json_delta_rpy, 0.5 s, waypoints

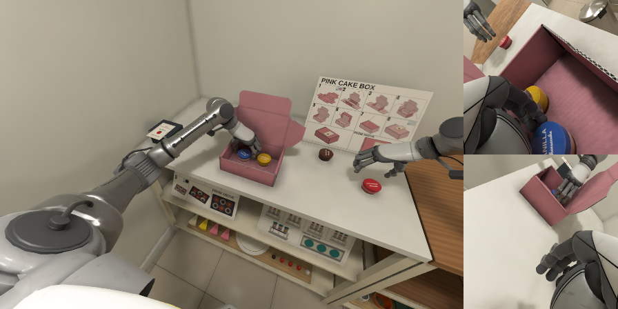R 718 -241 954, 21 1 -98, -1 100 1, 77, tips 11 4 134, 25 97 136, 7 97 136, -11 98 132. L 687 225 897, 21 1 -98, -1 100 0, 61, tips 12 -11 134, 25 -88 136, 7 -88 136, -11 -83 132. Base. Head 25 43. Camera 132 34 1436, 66 30 -69, 42 -91 0

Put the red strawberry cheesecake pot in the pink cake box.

{"right": {"position": {"x": 8.4, "y": -31.0, "z": -3.1}, "rotation": {"roll": -0.4, "pitch": 0.0, "yaw": -0.1}, "thumb": {"thumb_x": -0.2, "thumb_y": -0.3, "thumb_z": 0.0}, "index": {"index_x": 0.0, "index_y": 0.2, "index_z": 0.0}, "middle": {"middle_x": 0.0, "middle_y": 0.2, "middle_z": 0.0}, "ring": {"ring_x": 0.0, "ring_y": 0.2, "ring_z": 0.0}}, "left": {"position": {"x": -14.1, "y": 42.0, "z": 72.3}, "rotation": {"roll": -0.1, "pitch": 0.0, "yaw": 0.0}, "grip": 0.64, "thumb": {"thumb_x": -0.3, "thumb_y": 2.1, "thumb_z": -0.2}, "index": {"index_x": -0.6, "index_y": -4.0, "index_z": 0.0}, "middle": {"middle_x": 0.0, "middle_y": -4.6, "middle_z": 0.0}, "ring": {"ring_x": 0.0, "ring_y": -9.4, "ring_z": -0.5}}, "head": {"pan": -0.1, "tilt": 0.0}}
